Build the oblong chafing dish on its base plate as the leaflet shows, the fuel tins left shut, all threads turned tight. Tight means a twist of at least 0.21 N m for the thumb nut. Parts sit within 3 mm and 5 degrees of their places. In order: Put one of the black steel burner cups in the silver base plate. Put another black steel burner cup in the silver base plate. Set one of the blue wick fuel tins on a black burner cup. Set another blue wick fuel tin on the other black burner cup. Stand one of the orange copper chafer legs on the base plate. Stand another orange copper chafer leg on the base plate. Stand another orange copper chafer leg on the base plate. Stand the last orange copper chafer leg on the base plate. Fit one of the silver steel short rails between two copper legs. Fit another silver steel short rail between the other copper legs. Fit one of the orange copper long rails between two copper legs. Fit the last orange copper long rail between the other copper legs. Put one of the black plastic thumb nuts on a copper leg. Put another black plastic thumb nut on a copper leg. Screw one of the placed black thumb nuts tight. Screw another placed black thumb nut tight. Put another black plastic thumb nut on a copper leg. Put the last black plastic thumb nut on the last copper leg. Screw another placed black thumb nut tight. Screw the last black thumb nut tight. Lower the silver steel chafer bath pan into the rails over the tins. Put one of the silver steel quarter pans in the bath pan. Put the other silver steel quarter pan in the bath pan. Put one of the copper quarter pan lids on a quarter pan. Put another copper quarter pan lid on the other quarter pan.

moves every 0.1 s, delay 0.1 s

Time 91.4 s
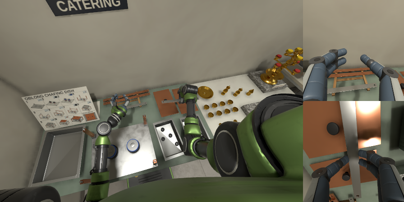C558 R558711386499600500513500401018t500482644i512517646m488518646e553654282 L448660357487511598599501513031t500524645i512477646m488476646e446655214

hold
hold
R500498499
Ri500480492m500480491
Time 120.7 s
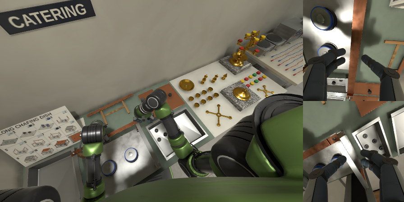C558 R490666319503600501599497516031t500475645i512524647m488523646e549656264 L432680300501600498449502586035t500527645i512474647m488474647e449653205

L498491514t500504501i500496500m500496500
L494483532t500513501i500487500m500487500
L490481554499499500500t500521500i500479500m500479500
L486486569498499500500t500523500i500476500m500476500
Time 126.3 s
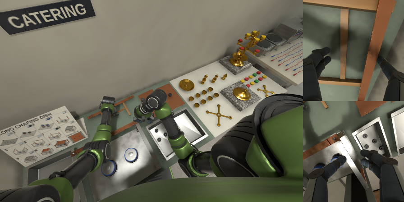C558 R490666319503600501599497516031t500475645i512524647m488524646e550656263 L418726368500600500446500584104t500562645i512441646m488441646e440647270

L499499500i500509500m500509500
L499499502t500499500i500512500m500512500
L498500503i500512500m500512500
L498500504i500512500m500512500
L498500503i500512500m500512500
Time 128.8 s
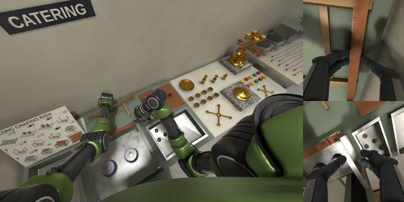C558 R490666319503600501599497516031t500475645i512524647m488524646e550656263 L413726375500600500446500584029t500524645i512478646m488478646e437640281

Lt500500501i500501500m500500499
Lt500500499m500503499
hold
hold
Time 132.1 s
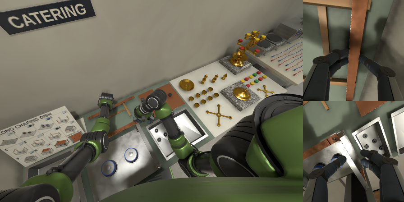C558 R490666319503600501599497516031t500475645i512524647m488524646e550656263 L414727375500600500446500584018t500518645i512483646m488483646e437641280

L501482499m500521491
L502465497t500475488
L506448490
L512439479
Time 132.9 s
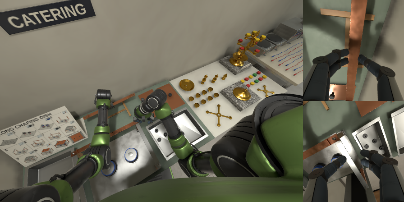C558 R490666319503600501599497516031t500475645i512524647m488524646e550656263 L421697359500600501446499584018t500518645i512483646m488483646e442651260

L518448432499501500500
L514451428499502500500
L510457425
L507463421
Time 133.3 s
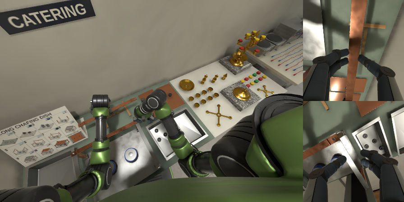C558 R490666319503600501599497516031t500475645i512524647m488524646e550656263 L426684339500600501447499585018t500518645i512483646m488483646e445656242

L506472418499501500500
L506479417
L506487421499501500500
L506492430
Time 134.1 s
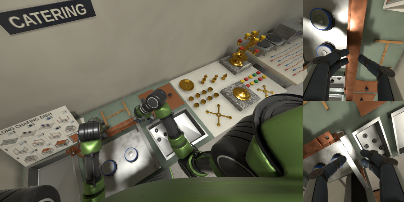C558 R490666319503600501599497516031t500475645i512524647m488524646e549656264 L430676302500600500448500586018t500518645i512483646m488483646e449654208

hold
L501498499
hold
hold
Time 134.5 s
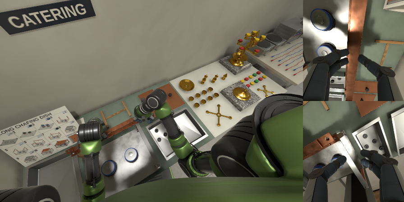C558 R490666319503600501599497516031t500475645i512524647m488523646e549656263 L430676302500600500448500586018t500518645i512483646m488483646e449654208

L501499499
L501499499
hold
hold
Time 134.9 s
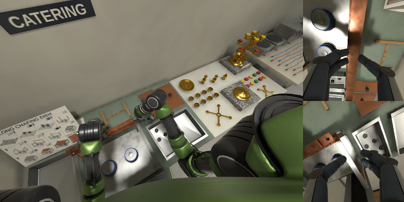C558 R490666319503600501599497516031t500475645i512524647m488524646e549656263 L430676302500600500448500586018t500518645i512483646m488483646e449654208

hold
hold
B494498500
L501498499 B484496500
B472493500
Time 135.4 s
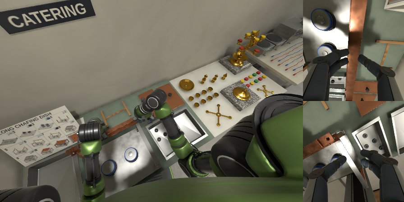C558 R491666318503600501599497516031t500475645i512524647m488523646e551656261 L430676301500600499448501586018t500518645i512483646m488483646e450654206

B461490499
B452487499
B446485500
Lt500476489i500521491m500522490 B441484500
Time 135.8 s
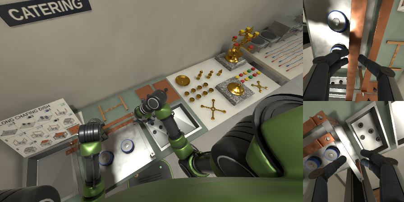C558 R490665319503600502599497516031t500475645i512524647m488524646e550656263 L430676301500600500449500586018t500518645i512483646m488483646e449654207

B439483499
B439483499
B440484499
B444485500
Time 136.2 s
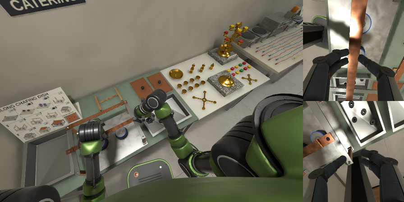C558 R490666319503600501599497516031t500475645i512524647m488524646e549656264 L430676302500600500448500586018t500518645i512483646m488483646e449654208

B450487500
B458489500
B467491499
B478494499
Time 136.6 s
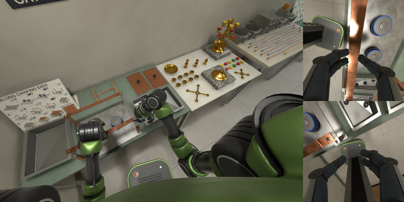C558 R490665320503600502599497516031t500475645i512524647m488524646e548657266 L430675302500600500448500586018t500518645i512483646m488483646e447654211

B490497500
hold
hold
hold
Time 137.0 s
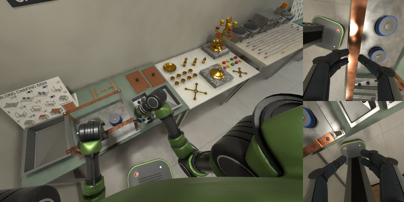C558 R490666319503600501599497516031t500475645i512524647m488524646e550656263 L430676301500600500448500586018t500518645i512483646m488483646e449654207

hold
hold
hold
hold
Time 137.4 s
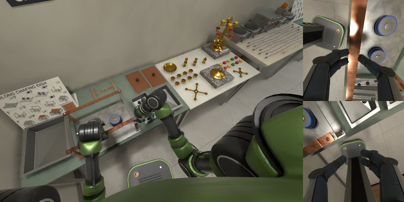C558 R490665319503600502599497516031t500475645i512524647m488524646e549656264 L430676302500600500448500586018t500518645i512483646m488483646e449654208

hold
hold
hold
hold
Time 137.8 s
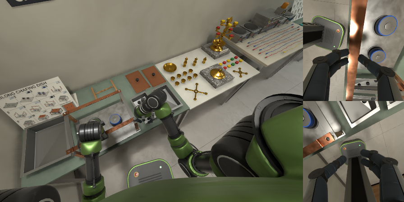C558 R490666319503600501599497516031t500475645i512524647m488524646e550656263 L430676302500600500448500586018t500518645i512483646m488483646e449654208

hold
L500508498499500499500
L499516499498500498500
L499518499
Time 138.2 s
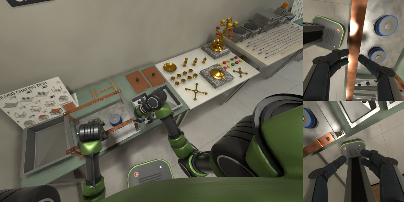C558 R490666319503600501599497516031t500475645i512524647m488524646e549656264 L430679302501600498448502586018t500518645i512483646m488483646e449654208

L500514499
L500509499
L501506499
L501505499
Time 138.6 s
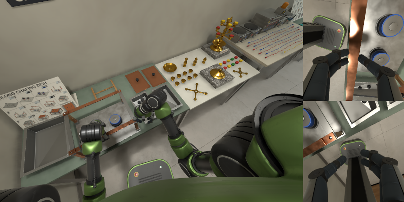C558 R490666319503600501599497516031t500475645i512524647m488524646e549656263 L430683302502600498449503586018t500518645i512483646m488483646e450654207

L501505499
hold
L500501499
hold
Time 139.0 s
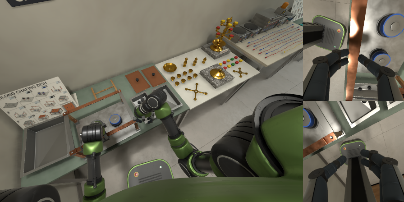C558 R490666319503600501599497516031t500475645i512524647m488524646e549656263 L430684302502600498449503586018t500518645i512483646m488483646e450654206

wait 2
L501500499
L501502499
L501504499
L501503499
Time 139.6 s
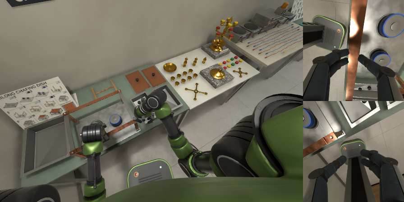C558 R490666319503600501599497516031t500475645i512524647m488524646e549656263 L430685302502600498448503586018t500518645i512483646m488483646e450653206

L501502499
hold
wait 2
L500501499t500488496i500511496m500512496
Lt500501500i500501500m500501500
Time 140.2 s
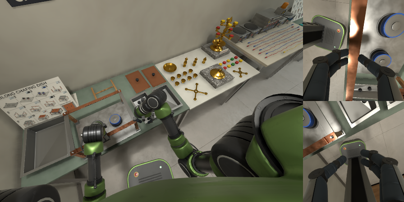C558 R490666319503600501599497516031t500475645i512524647m488524646e549656264 L429686302502600498449503586021t500520645i512482646m488482647e449653206

Lt500501500i500499500m500499500
Lt500502500i500497500m500497500
Lt500503500i500496500m500496500
Lt500507500i500493500m500492500
Lt500507500
Lt500504500
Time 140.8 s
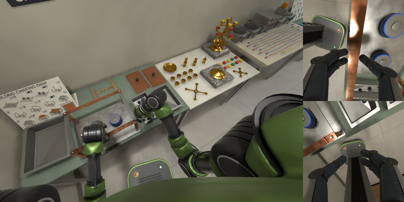C558 R490666319503600501599497516031t500475645i512524647m488524646e549656264 L429687302502600498448503586030t500524645i512477646m488477647e450653205

Lt500502500m500498500
Li500499500
L501491499
L501475500501500500500
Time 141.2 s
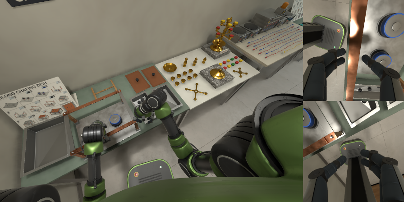C558 R490666319503600501599497516031t500475645i512524647m488524646e549656264 L430685302502600498448503586037t500528645i512474647m488474647e450653206

L506462507506500500500
L514455520513499499500
L525458536521499498500
L536465553528499498500
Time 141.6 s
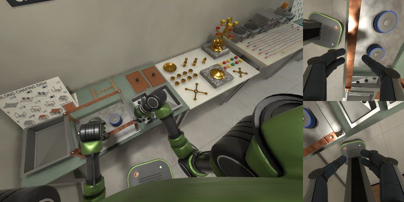C558 R490666319503600501599497516031t500475645i512524647m488524646e549656264 L433674308502600510448493585037t500528645i512474647m488474647e448654209

L545475565536499497500
L550486572542501496500
L551494570545503495500
L548499563546505495500
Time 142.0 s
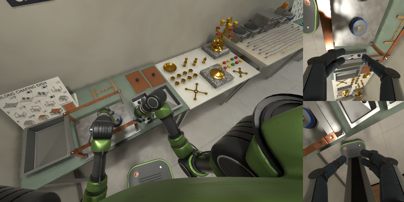C558 R490666319503600501599497516031t500475645i512524647m488524646e549656264 L448667334504583555447455572037t500528645i512474647m488474647e444654210

L544502553541506495500
L540503546534507496500
L532502534524506497500
L521502520
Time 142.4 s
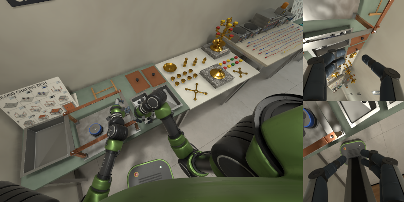C558 R490666319503600501599497516031t500475645i512524647m488524646e549656264 L459667350510559580448434555037t500528645i512474647m488474647e442655212

hold
L504500502
hold
L500499499501500500500
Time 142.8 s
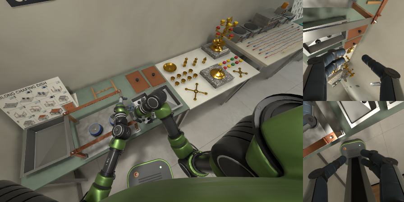C558 R490666319503600501599497516031t500475645i512524647m488524646e549656263 L461667351512556582449433553037t500528645i512474647m488474647e442655213

hold
hold
hold
B501500499
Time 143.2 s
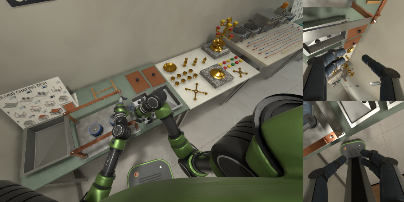C558 R490666319503600501599497516031t500475645i512524647m488524646e549656264 L461667351511556582449432553037t500528645i512474647m488474647e442655213

B505502490
B514506473
B524510456
B531512445
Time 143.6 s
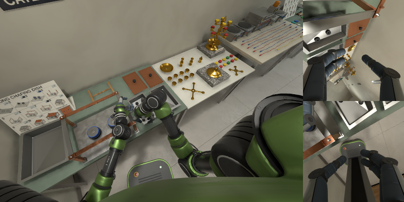C558 R489665320503600502599497516031t500475645i512524647m488524646e548657265 L461667352511555583449432553037t500528645i512474647m488474647e442655212

B533512441
B531511444
B525509453
B516506468
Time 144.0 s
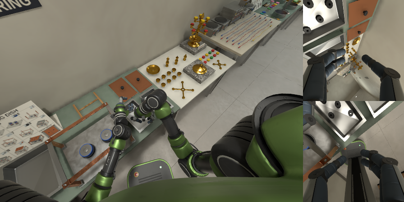C558 R491666319503600501599497516031t500475645i512524647m488524646e551656262 L462668351512556582449433553037t500528645i512474647m488474647e443655211

B506502486
hold
hold
hold
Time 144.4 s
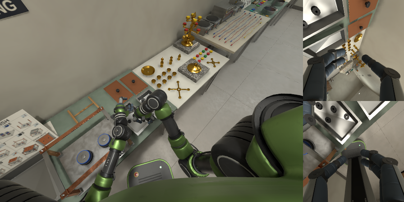C558 R490665319503600502599497516031t500475645i512524647m488524646e549656264 L461667351511555582449432553037t500528645i512474647m488474647e441655213

hold
hold
hold
hold
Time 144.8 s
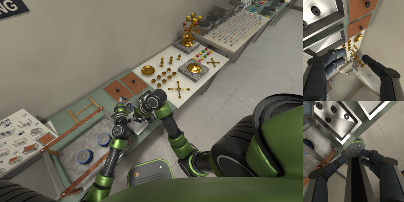C558 R490666319503600501599497516031t500475645i512524647m488524646e550656263 L461667351511556582449432553037t500528645i512474647m488474647e442655212

hold
L499503499498498488500
L497508502496495475500
R500500500 L495512504493492461500
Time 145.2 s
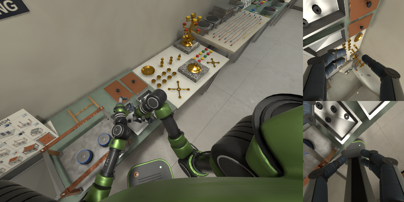C558 R490666319503600502599497516031t500475645i512524647m488524646e549656264 L461668352516555582441439553037t500528645i512474647m488474647e442655213

L495513503491489452500
L495512502489487448500
L496511501487484447500
L497511501486482447500
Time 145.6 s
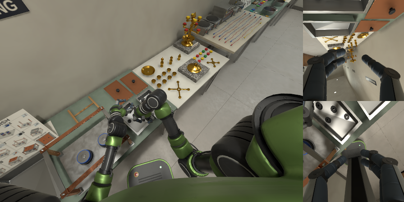C558 R490666319503600501599497516031t500475645i512524647m488524646e549656263 L459673353536548580410494544037t500528645i512474647m488474647e444655214

L497511502485479448500
L498512502484477449500
L498512502482474451500
L499513502480472453500
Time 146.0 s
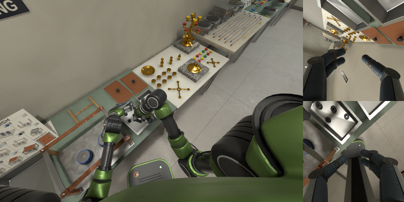C558 R490666319503600501599497516031t500475645i512524647m488524646e549656264 L459676354540539583413545521037t500528645i512474647m488474647e445656218

L499513501479469456500
L499514502477467458500
L500515502476465461500
L500517503476462463500
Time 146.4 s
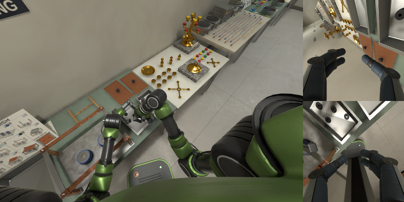C558 R490666319503600502599497516031t500475645i512524647m488524646e549656264 L458681355529541586446581479037t500528645i512474647m488474647e446656225

L501518502475460466500
L502520503475458468500
L503520503474457471500
L504521503474455473500
